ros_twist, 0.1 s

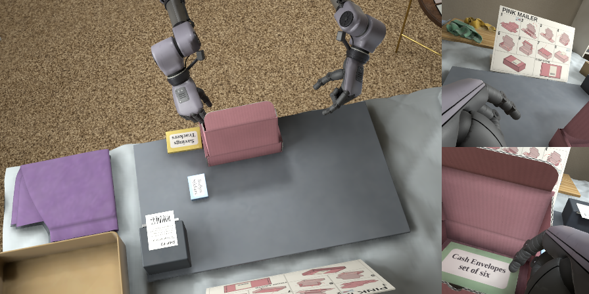R 407 -232 802, 4 40 -91, 99 -15 -3, 35, tips 15 12 124, 24 81 126, 5 44 74, -11 40 66, -27 37 59. L 478 86 843, -2 -76 -64, -100 -3 7, 50, tips 15 -2 124, 24 -91 126, 5 -43 75, -11 -40 66, -27 -38 60. Base. Camera 1310 -291 2216, -49 4 -87, 24 97 -9

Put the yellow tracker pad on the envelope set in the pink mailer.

right_twist: {linear: {x: 0.011, y: -0.162, z: -0.001}, angular: {x: 0.00, y: 0.00, z: 0.00}}
right_gripper: {position: 0.048}
right_thumb: {thumb_x: 0.000, thumb_y: -0.035, thumb_z: 0.000}
right_index: {index_x: 0.001, index_y: 0.039, index_z: 0.000}
right_middle: {middle_x: 0.000, middle_y: 0.000, middle_z: 0.000}
right_ring: {ring_x: 0.000, ring_y: 0.000, ring_z: 0.000}
right_little: {little_x: 0.000, little_y: 0.000, little_z: 0.000}
left_twist: {linear: {x: 0.000, y: 0.000, z: 0.000}, angular: {x: 0.00, y: 0.00, z: 0.00}}
left_gripper: {position: 0.050}
left_thumb: {thumb_x: 0.000, thumb_y: 0.000, thumb_z: 0.000}
left_index: {index_x: 0.000, index_y: 0.000, index_z: 0.000}
left_middle: {middle_x: 0.000, middle_y: 0.000, middle_z: 0.000}
left_ring: {ring_x: 0.000, ring_y: 0.000, ring_z: 0.000}
left_little: {little_x: 0.000, little_y: 0.000, little_z: 0.000}
cmd_vel: {linear: {x: 0.000, y: 0.000}, angular: {z: 0.00}}
